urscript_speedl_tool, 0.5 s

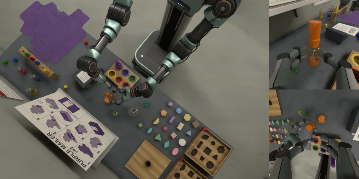R -160 1078 211, 26 94 -23, -74 34 57, 34, tips 0 -26 145, 12 25 146, -12 25 147. L -135 1187 156, -85 51 -9, -2 14 99, 31, tips 0 23 144, 12 -25 147, -12 -24 146. Base. Camera 1303, 0 99 17, 100 0 0

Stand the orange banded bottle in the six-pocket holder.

speedl(in_tool([-0.028, 0.044, 0.082, 0.00, -0.04, 0.02]), a=5) # right
rq_move(186) # right
set_thumb([0.000, 0.000, 0.000]) # right
set_index([0.000, 0.000, 0.000]) # right
set_middle([0.000, 0.000, 0.000]) # right
speedl(in_tool([-0.065, 0.098, 0.024, -0.24, 0.35, -0.12]), a=5) # left
rq_move(223) # left
set_thumb([0.000, 0.000, 0.000]) # left
set_index([0.000, 0.000, 0.000]) # left
set_middle([0.000, 0.000, 0.000]) # left
set_base([0.000, 0.000, 0.000])
